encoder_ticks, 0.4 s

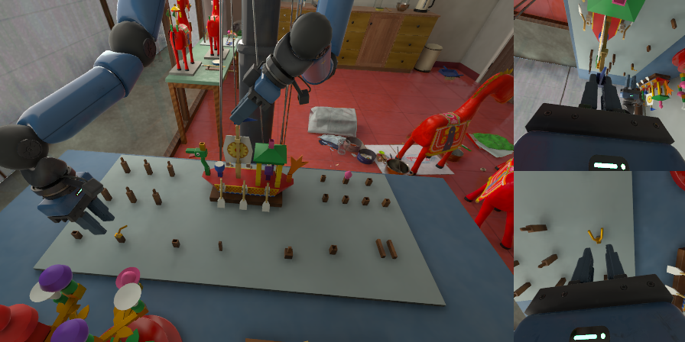R joints 15 32 50 12 -86 73, 596 -309 92, 0 21 -98, 100 1 0, 26. L joints -17 0 123 38 -106 -57, 388 -17 275, 0 -62 -79, 100 0 -1, 13. Torso joints 791. Base. Camera 869 53 560, -72 -3 -69, -7 100 4
2221,2417,2617,2181,1071,2878,26,1853,2045,3444,2480,844,1404,13,791,0,0,2048

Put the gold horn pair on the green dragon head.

2220,2437,2534,2178,1132,2873,26,1854,2036,3437,2476,860,1384,8,791,0,0,2048
